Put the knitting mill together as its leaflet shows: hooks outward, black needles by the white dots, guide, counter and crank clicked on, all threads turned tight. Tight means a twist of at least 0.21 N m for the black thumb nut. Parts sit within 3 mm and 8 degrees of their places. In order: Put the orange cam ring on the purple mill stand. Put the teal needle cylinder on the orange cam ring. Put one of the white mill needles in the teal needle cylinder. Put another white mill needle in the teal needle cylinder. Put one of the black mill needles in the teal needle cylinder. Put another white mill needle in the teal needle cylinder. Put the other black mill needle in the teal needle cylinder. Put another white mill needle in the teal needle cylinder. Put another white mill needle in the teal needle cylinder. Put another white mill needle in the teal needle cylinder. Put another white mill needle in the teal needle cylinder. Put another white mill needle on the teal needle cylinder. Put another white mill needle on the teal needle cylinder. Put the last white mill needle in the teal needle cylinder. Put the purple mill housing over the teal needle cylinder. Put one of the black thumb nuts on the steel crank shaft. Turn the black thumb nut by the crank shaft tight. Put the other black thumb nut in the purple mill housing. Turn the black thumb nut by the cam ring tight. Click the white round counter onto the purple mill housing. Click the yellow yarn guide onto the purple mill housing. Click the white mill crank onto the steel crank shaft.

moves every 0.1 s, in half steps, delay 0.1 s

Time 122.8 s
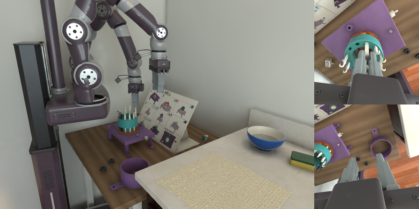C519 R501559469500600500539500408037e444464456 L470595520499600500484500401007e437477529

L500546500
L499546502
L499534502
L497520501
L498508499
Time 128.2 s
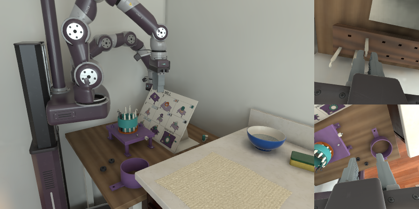C519 R501559469499600500539500408037e444464456 L492618613500600500419500441012e454509584

hold
L498510499500500500504
L498524499
R498500499 L498534499
L499538497
L499534497
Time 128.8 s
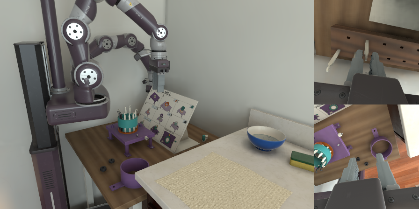C519 R501559469500600500539500408037e444464456 L492623613500600500419500441016e455513585

L498524499
L498512499
hold
hold
hold
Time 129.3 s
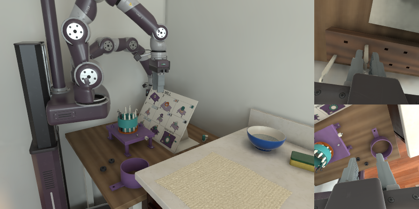C519 R501559469500600500539500408037e444464456 L492629613500600500419500441016e456518586

L498498499500500500483
hold
hold
hold
L498486499
L498466499
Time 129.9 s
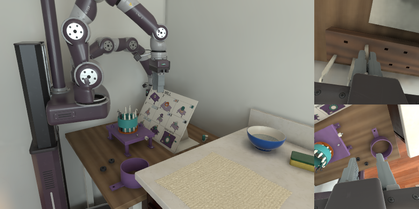C519 R501559469500600500539500408037e444464456 L492629613500600500419500441007e456518586

L498444499
L498428499
L493418492500504500500
L484416483499512502500
L469422468499526502500
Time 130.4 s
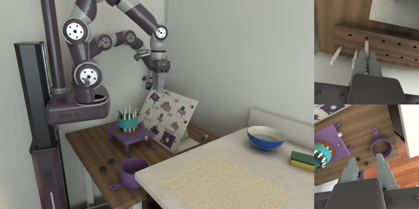C519 R501559469499600500539500408037e444464456 L491614613501600500418501442007e453506583

L449432446499542502500
L434440427499554502500
L429444415499562502500
L435452405499568502500
L448462393498570504500
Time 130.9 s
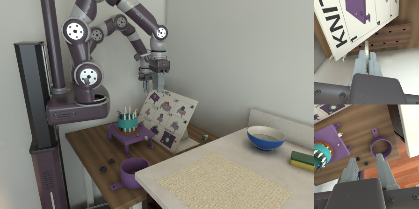C519 R501559469499600500539500408037e444464456 L479596598501600501402501479007e441485571

L465472387498570504500
L479480381499568502500
L487484375497566501500
L492488374497566501500
L495488373497566501500
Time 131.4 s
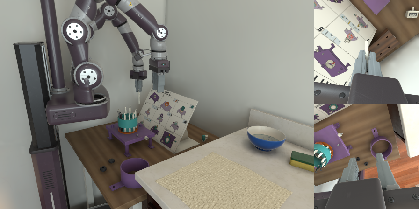C519 R501559469499600500539500408037e444464456 L470589568500600501409500541007e433474553

L496488371497566501500
L495492376496566503500
L495494380495564502500
L496500401496552500500
L495510432496536500500
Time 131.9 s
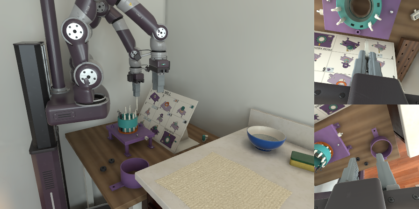C519 R501559469499600500539500408037e444464456 L470586535500600501448499586007e430471537

L495512461497520501500
L499506486498508499500
hold
hold
hold
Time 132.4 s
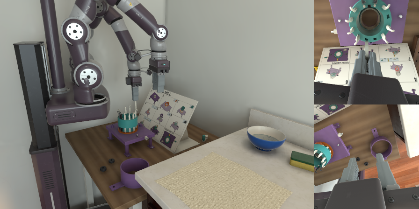C519 R501559469499600500539500408037e444464456 L469588525500600500464500593007e431472533

hold
L498502499499502502500
L496506498
L498512499
L498520499500502500500
L498532499
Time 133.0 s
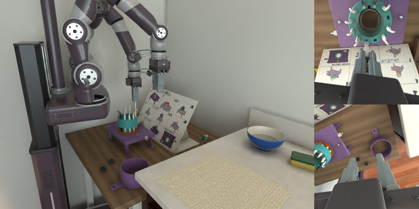C519 R501559469500600500539500408037e444464456 L469590525499600500465500594007e433473533

L498542499
L498546499
L498542499
L498530499
L497518501
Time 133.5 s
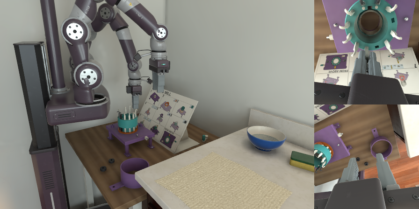C519 R501559469500600500539500408037e444464456 L469600525499600500466500594007e440480531

L497508501
hold
hold
hold
L499500502500500500510
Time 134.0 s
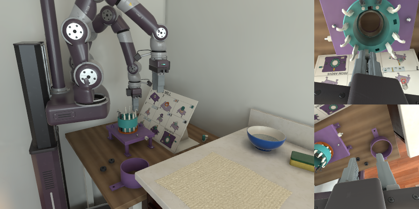C519 R501559469500600500539500408037e444464456 L469603525499600500466500594007e442481531

L499500502500500500505
hold
L498498499
L497486501500498500500
L496466503
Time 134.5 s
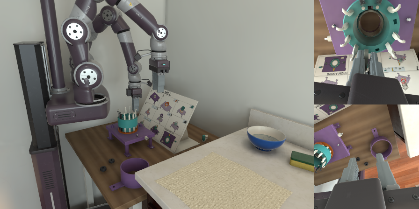C519 R501559469499600500539500408037e444464456 L469603525499600500466500594012e442481531

L494452515500484500500
L490446531500462500500
L486456552500438500500
L481470571499416502500
L479480582499404502500
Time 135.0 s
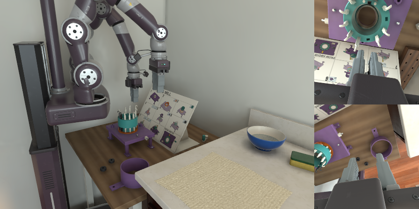C519 R501559469499600500539500408037e444464456 L467591533500600499435501576012e433474536

L480486585502398501500
L481488583502398501500
L483488584502400501500
L489490585504400502500
L496492584504400502500
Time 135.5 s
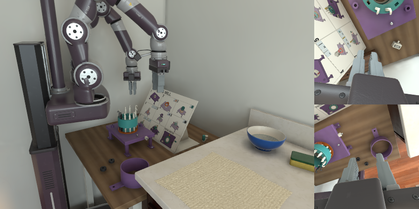C519 R501559469499600500539500408037e444464456 L463587555500600498400500493012e427470547

L503496585502398501500
L509498586502398501500
L512498585502400501500
L514500584502400501500
L517502584502400501500
